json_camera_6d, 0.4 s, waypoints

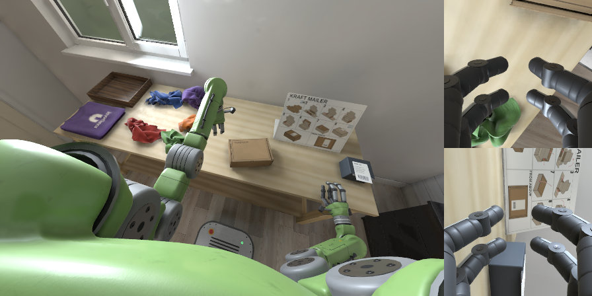R 548 195 755, 11 -77 62, 2 -63 -78, 26, tips 18 -21 147, 18 21 146, -18 20 146, -18 -21 146. L -25 -96 791, 0 54 84, 20 82 -53, 19, tips 19 17 147, 18 -17 146, -18 -17 146, -18 17 147. Base. Head 17 57. Camera 1614, 1 -54 -84
{"right": {"position": [0.548, 0.195, 0.755], "rotation": [-0.994, -0.098, 0.057, 0.018, -0.627, -0.779], "gripper": 0.026, "thumb": [0.018, -0.021, 0.147], "index": [0.018, 0.021, 0.146], "middle": [-0.018, 0.020, 0.146], "ring": [-0.018, -0.021, 0.146]}, "left": {"position": [-0.025, -0.096, 0.791], "rotation": [0.979, -0.172, 0.106, 0.202, 0.825, -0.528], "gripper": 0.019, "thumb": [0.019, 0.017, 0.147], "index": [0.018, -0.017, 0.146], "middle": [-0.018, -0.017, 0.146], "ring": [-0.018, 0.017, 0.147]}, "base": [0.000, 0.000, 0.000], "head": [0.302, 1.001]}

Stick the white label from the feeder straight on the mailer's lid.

{"right": {"position": [0.558, 0.198, 0.762], "rotation": [-0.994, -0.103, 0.048, 0.027, -0.628, -0.777], "gripper": 0.026, "thumb": [0.018, -0.020, 0.146], "index": [0.018, 0.021, 0.147], "middle": [-0.018, 0.021, 0.146], "ring": [-0.018, -0.020, 0.146]}, "left": {"position": [-0.013, -0.097, 0.794], "rotation": [0.979, -0.166, 0.115, 0.202, 0.825, -0.528], "gripper": 0.019, "thumb": [0.019, 0.017, 0.147], "index": [0.018, -0.018, 0.146], "middle": [-0.018, -0.018, 0.146], "ring": [-0.018, 0.017, 0.147]}, "base": [0.037, -0.076, -0.123], "head": [0.302, 1.000]}
